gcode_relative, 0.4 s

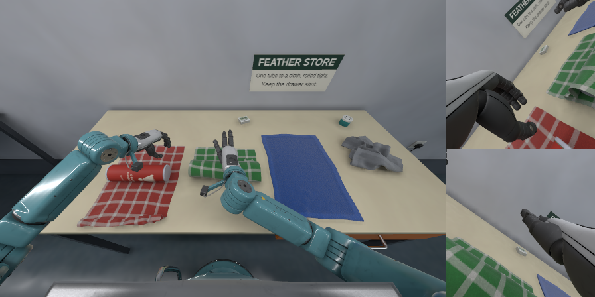R 492 -7 914, 54 10 -83, 84 -6 54, 29, tips 59 102 74, 27 142 98, 4 152 104. L 523 235 928, 24 -11 -97, -88 40 -26, 34, tips 15 -22 124, 21 -72 125, 4 -72 126. Base. Head 0 49. Camera 142 0 1372, 66 0 -75, 0 -100 0

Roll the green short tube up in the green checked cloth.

T1 G91 G1 X-0.9 Y-19.4 Z-14.4
T1 M100 (thumb) -1.3 0.1 0.2
T1 M100 (middle) 1.0 -0.5 -0.2
T2 G91 G1 X0.0 Y0.0 Z0.0 A0.0 B0.0 C0.0 S34.6
